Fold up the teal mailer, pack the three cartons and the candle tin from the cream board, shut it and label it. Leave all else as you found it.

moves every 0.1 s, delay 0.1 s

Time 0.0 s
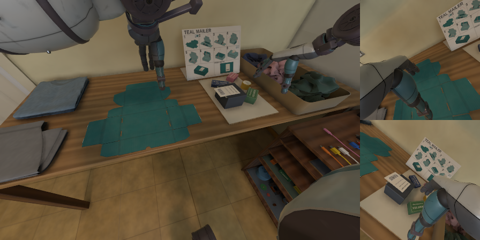C550 R601576369500600500458500591119t521486652i530630654m506630655e637452260 L479555347500600500541500409119t522514652i530370654m506370654e384511277

hold
R500498500e497496501 L500497500e500506502
R500492500e492486502 L500491500e502516505
R500483500e489476503 L500484499e504520507
R499476500e488470503 L500478499e506516507
R500472500501500500500e488468501 L500472499e508511506
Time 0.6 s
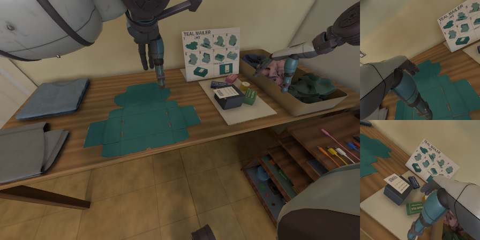C550 R600575370500600500458500591119t521486652i530630654m506630655e633449262 L478554348500600500541500409119t522514652i530370654m506370654e384522280

R500473500e489470501 L500473500e508506505
R501476500e492473501 L501476500e507501503
R500478500e494475502 L501479501501500501500e507497502
R500479500e495476502 L500480500e506496501
R500479500e495476503 L500480500e506496501
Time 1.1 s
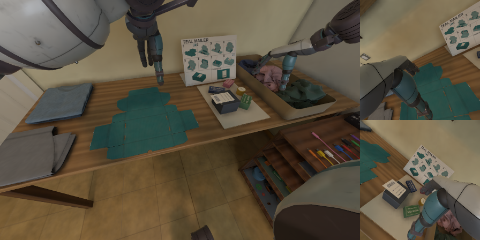C550 R599574372500600501458499591119t521486652i530630654m506630655e628448264 L477552350500600501541501409119t522514652i530370654m506370654e386533283

R500478500e494475503 L500479500e507496501
R500476500e493474502 L500477500e509497502
R500477500e493474503 L500478500499500500500e509499502
R499479500e493475505 L500480500e510501502
R499484501e495477507 L500484501e509502500
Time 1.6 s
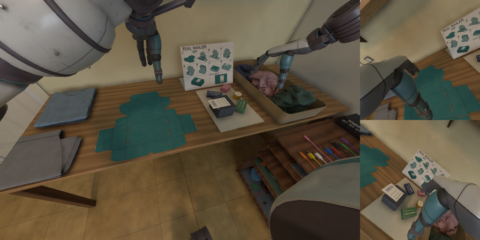C550 R598574375500600501458499591119t521486652i530630654m506630655e624446268 L476553353500600501541501409119t522514652i530370654m506370654e389544287

R500492500499500500500e494483508 L500492501e506503500
Re495492506 L500499501
R500501500
L500500500500500500500
hold
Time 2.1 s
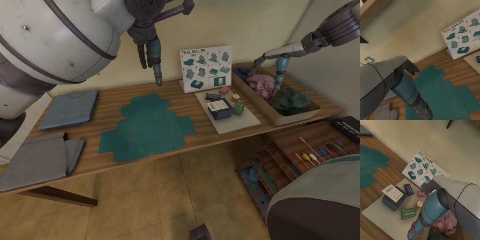C550 R597577376500600500458500591119t521486652i530630654m506630655e621445272 L475556354500600500541500409119t522514652i530370654m506370654e391550288

hold
L500499500
B501504493
B502512480
B503521465
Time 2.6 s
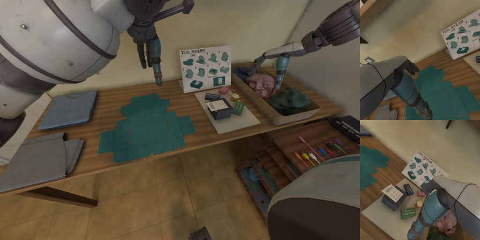C550 R597577376500600500458500591119t521486652i530630654m506630655e620445272 L475555354500600500541500409119t522514652i530370654m506370654e390550287

B504527457
B504528456
B503524462
B502516474
hold
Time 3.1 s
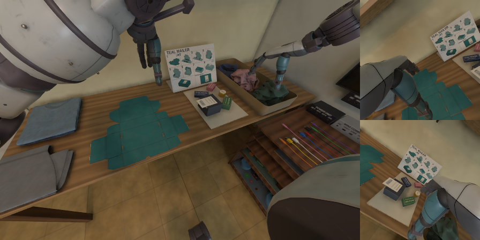C549 R598576376500600500458500591119t521486652i530630654m506630655e622445274 L475555354500600500541500409119t522514652i530370654m506370654e391550288

hold
hold
hold
hold
hold
